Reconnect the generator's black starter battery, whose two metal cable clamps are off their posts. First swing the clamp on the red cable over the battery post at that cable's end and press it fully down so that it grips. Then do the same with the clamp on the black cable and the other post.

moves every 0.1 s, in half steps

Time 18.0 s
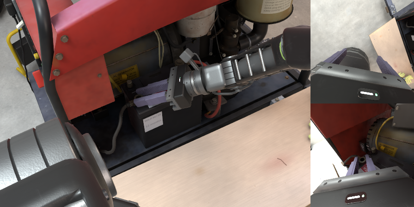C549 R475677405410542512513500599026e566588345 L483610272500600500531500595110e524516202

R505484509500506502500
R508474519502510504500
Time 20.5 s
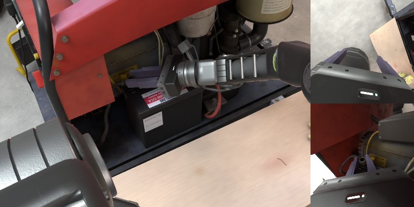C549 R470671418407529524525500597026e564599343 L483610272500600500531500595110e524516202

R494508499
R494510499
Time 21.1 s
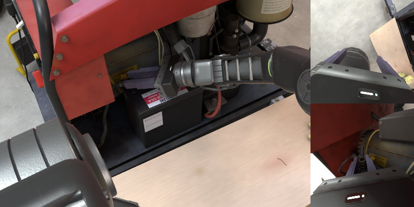C549 R468673418408531524525500597026e562602342 L483610272500600500531500595110e524516202

R498502498495502487500
R500500496495500486500
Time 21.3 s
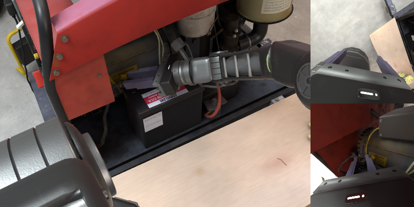C549 R468674418410537523525501597026e562599342 L483610272500600500531500595110e524516202

R500502496497500484500
R502504496497500486500
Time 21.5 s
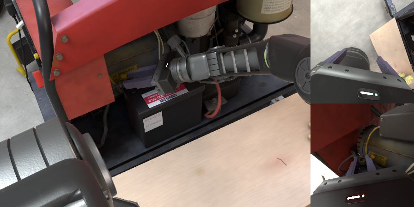C549 R468674418412542523525500597026e560595342 L483610272500600500531500595110e524516202

R502508496499500494500
R502508496500502502500
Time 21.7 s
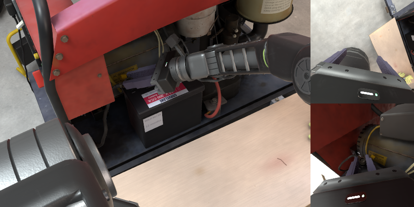C549 R468674418413543523525500597025e560595342 L483610272500600500531500595110e524516202

R502508496
hold
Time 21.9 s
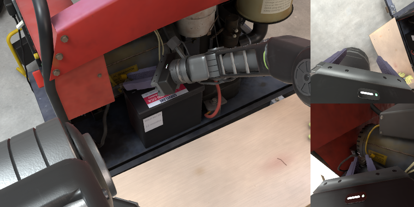C549 R468675418412542523526501597025e560596342 L483610272500600500531500595110e524516202

R502500496502500500500
hold
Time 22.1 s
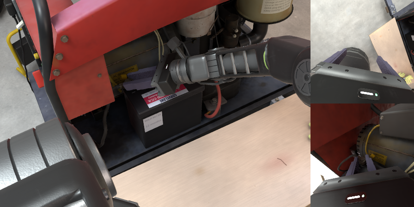C549 R468675418412542523526500597025e560596342 L483610272500600500531500595110e524516202

hold
R500496498
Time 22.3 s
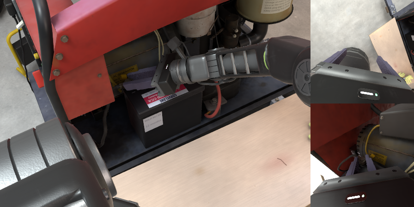C549 R468675418412542523526500597025e560596342 L483610272500600500531500595110e524516202

hold
hold
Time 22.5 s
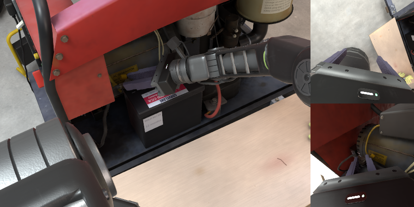C549 R468675418412542523526500597025e560596342 L483610272500600500531500595110e524516202

R502496498502502502500
R500496498500500502500
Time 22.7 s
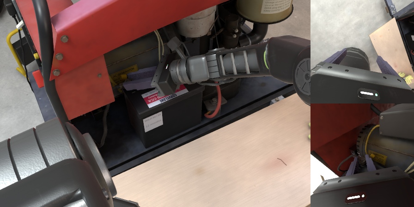C549 R468675418412541524526500597025e560596342 L483610272500600500531500595110e524516202

R500496498500500500500
hold
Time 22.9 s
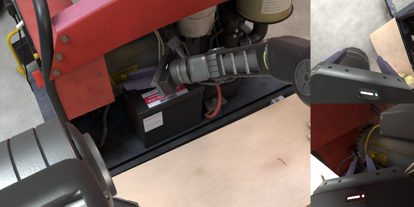C549 R468675418412542524526500597025e560596342 L483610272500600500531500595110e524516202

hold
R500496498500500500510
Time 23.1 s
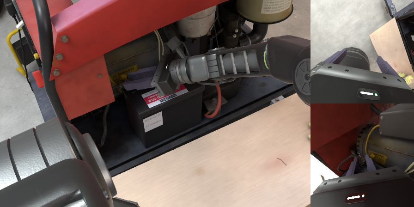C549 R468675418412542524526500597025e560596342 L483610272500600500531500595110e524516202

hold
hold
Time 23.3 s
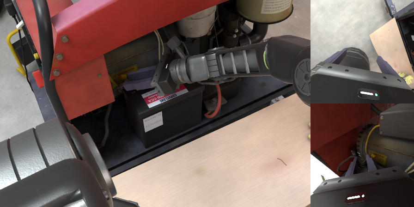C549 R468675418412542523526500597028e560596342 L483610272500600500531500595110e524516202

hold
R502498500
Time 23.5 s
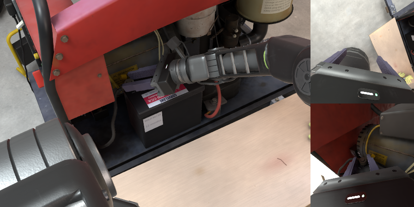C549 R468675418412542523526500597036e560596342 L483610272500600500531500595110e524516202

R502488498
R504470498500500500484
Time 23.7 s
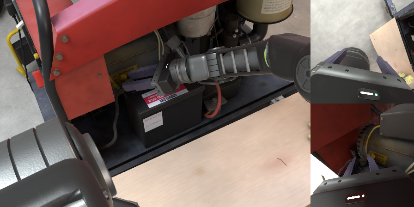C549 R468673418412542523526500597035e560595343 L483610272500600500531500595110e524516202

R504468498
hold
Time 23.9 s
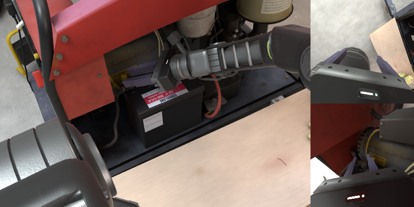C549 R468671418412542523526500597029e561591343 L483610272500600500531500595110e524516202

hold
hold
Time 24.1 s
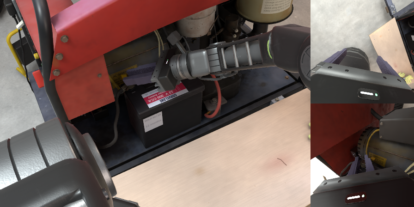C549 R468671418412542523526500597020e561590343 L483610272500600500531500595110e524516202

hold
hold
R502504498
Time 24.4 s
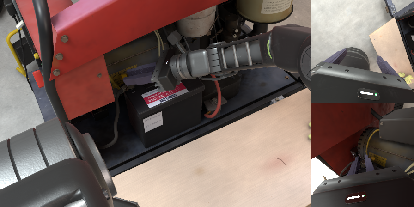C549 R468671418412542523526500597020e561590343 L483610272500600500531500595110e524516202

R502518498
R502526496
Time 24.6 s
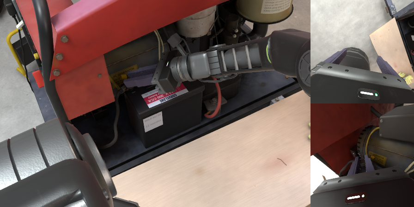C549 R469673418412541523526500597020e561593343 L483610272500600500531500595110e524516202

R505526494
R507534493
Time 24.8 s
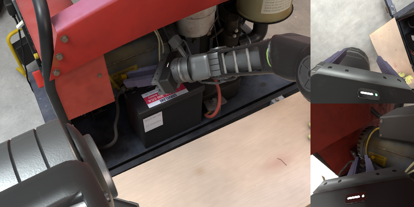C549 R468673418411540524526500597020e561595343 L483610272500600500531500595110e524516202

R509544491
R509550491
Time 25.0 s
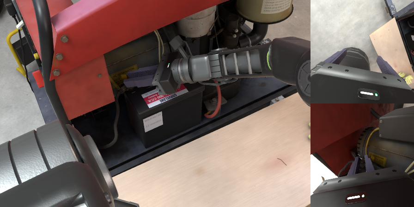C549 R468673419411538524526500597020e561597342 L483610271500600500531500595110e524516203

R509554489
R509556487
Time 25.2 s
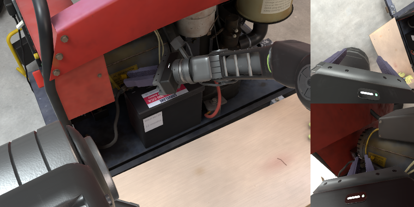C549 R468673419410537524526500597020e561599342 L483610271500600500531500595110e524516202

hold
hold
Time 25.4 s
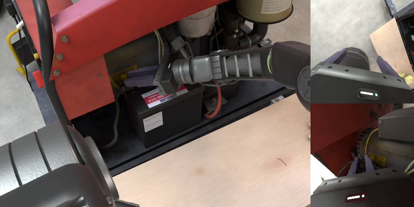C549 R469673419410536524526500597020e561599342 L483610271500600500531500595110e524516202

R509552485
R507538487
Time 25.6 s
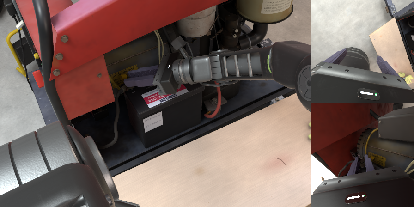C549 R469673419410536524526501596020e561599342 L483610271500600500531500595110e524516203

R505520488
R503502490
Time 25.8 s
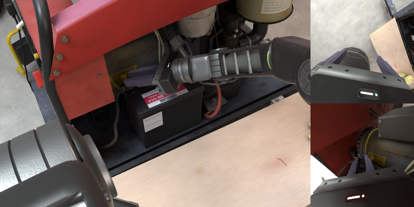C549 R469673419411539524527501596020e561597342 L483610272500600500531500595110e524517202

R505484490499498490540
R518468482501504494540
